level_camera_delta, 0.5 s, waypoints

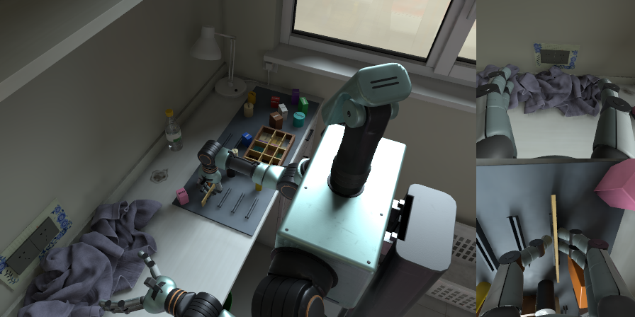R -128 1174 881, -8 100 4, -90 -9 42, 7, tips 0 -14 145, 12 10 147, -12 10 147. L -297 896 395, -88 19 43, 44 0 90, 126, tips 0 75 145, 12 -74 147, -12 -74 147. Base. Camera 1210, -1 74 67, 100 1 0

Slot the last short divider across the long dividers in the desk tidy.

R500493500500500500493t500514494i500487496m500487496 L500500500 B500500500
